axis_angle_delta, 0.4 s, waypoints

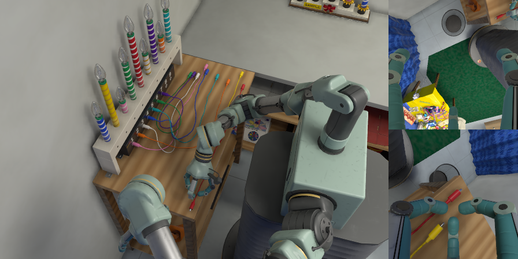R 390 45 40, 7 55 -84, 91 30 27, 19, tips 0 -18 133, 15 9 133, -15 9 132. L 401 333 362, 0 0 -100, 0 -100 0, 142, tips 0 82 147, 71 -41 147, -71 -41 147. Base. Camera 192 618 1303, 18 -55 -82, -96 -27 -3

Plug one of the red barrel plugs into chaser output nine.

right position: -0.1 0.1 -0.3; rotation: 0.02 0.01 1.00 1.5; thumb: 0.0 0.0 0.0; index: 0.0 0.0 0.0; middle: -0.1 0.1 0.0
left position: 0.0 0.0 0.0; rotation: 0.82 0.57 -0.03 0.1
base: 0.0 0.0 0.0
